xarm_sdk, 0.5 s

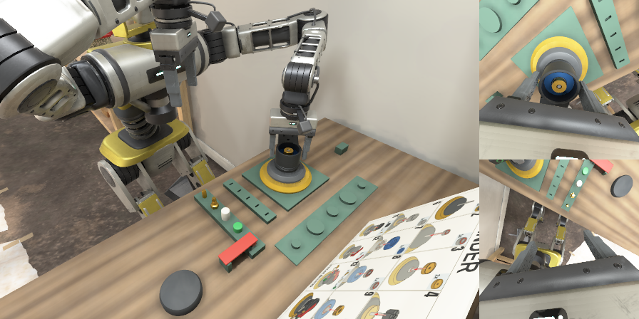R 230 -52 1072, 0 0 -100, 50 -87 0, 92. L 394 132 871, 0 0 -100, -85 -52 0, 75. Base. Camera 639 -371 1289, -50 60 -63, 78 63 -1
right.set_servo_cartesian([229.6, -52.1, 1071.6, -179.9, 0.1, 29.8])
right.set_gripper_position(711)
left.set_servo_cartesian([394.2, 132.0, 871.1, -180.0, 0.3, -58.6])
left.set_gripper_position(577)
base.move(0.0, 0.0, 0.0)

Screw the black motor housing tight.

right.set_servo_cartesian([229.5, -52.3, 1071.6, -179.9, 0.1, 29.9])
left.set_servo_cartesian([394.2, 131.9, 890.3, -180.0, 0.0, -57.6])
base.move(-0.1, 0.0, 0.0)
